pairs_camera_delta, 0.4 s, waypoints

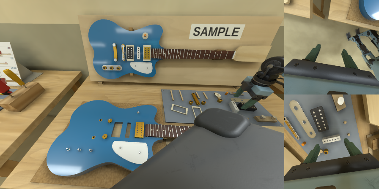R 534 34 513, 1 71 70, -25 68 -69, 79. L -464 257 127, 0 71 70, 100 5 -5, 70. Base. Head -32 45. Camera 1303, 0 -71 -71

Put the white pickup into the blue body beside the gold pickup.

R: position x=+0 y=+26 z=+27 rotation rx=+0.0 ry=+0.3 rz=+0.4 | L: position x=+0 y=+0 z=+0 grip=-1 | base forward=+0 left=+0 turn_left=+0.0 | head pan=+0.2 tilt=+0.0
